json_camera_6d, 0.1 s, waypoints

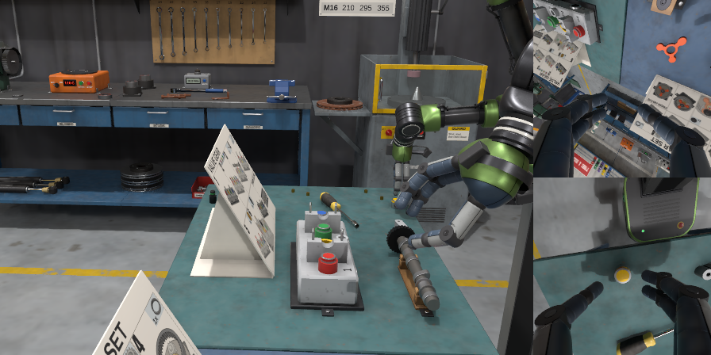R 404 29 1561, -1 95 31, -10 31 -95, 52, tips 0 -35 145, 12 34 146, -12 34 146. L 191 56 656, -60 56 56, -4 69 -72, 42, tips 0 30 145, 12 -29 147, -12 -29 147. Base. Camera 585, 1 -95 -32
{"right": {"position": [0.404, 0.029, 1.561], "rotation": [0.995, 0.041, -0.088, -0.096, 0.310, -0.946], "gripper": 0.052, "thumb": [0.000, -0.035, 0.145], "index": [0.012, 0.034, 0.146], "middle": [-0.012, 0.034, 0.146]}, "left": {"position": [0.191, 0.056, 0.656], "rotation": [0.796, 0.459, 0.395, -0.038, 0.688, -0.724], "gripper": 0.042, "thumb": [0.000, 0.030, 0.145], "index": [0.012, -0.029, 0.147], "middle": [-0.012, -0.029, 0.147]}, "base": [0.000, 0.000, 0.000]}

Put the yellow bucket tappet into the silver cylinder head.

{"right": {"position": [0.404, 0.029, 1.562], "rotation": [0.996, 0.041, -0.082, -0.091, 0.315, -0.945], "gripper": 0.052, "thumb": [0.000, -0.035, 0.145], "index": [0.012, 0.034, 0.146], "middle": [-0.012, 0.035, 0.146]}, "left": {"position": [0.191, 0.056, 0.656], "rotation": [0.794, 0.462, 0.395, -0.039, 0.687, -0.726], "gripper": 0.042, "thumb": [0.000, 0.031, 0.145], "index": [0.012, -0.029, 0.147], "middle": [-0.012, -0.029, 0.147]}, "base": [0.000, 0.000, 0.000]}
